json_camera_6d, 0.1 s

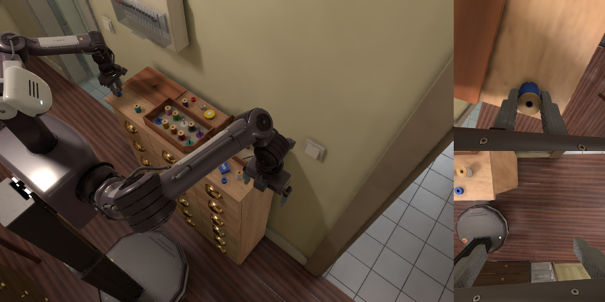R 109 115 897, 2 56 83, 81 48 -35, 110. L -523 -289 1491, 3 56 83, -44 75 -50, 26. Base. Camera 1087, -2 -56 -83
{"right": {"position": [0.109, 0.115, 0.897], "rotation": [0.593, -0.672, 0.445, 0.805, 0.480, -0.349], "gripper": 0.110}, "left": {"position": [-0.523, -0.289, 1.491], "rotation": [0.899, 0.348, -0.267, -0.438, 0.750, -0.496], "gripper": 0.026}, "base": [0.000, 0.000, 0.000]}

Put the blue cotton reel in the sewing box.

{"right": {"position": [0.109, 0.115, 0.896], "rotation": [0.593, -0.672, 0.444, 0.805, 0.479, -0.349], "gripper": 0.110}, "left": {"position": [-0.523, -0.291, 1.487], "rotation": [0.899, 0.348, -0.267, -0.438, 0.751, -0.495], "gripper": 0.023}, "base": [0.000, 0.000, 0.000]}
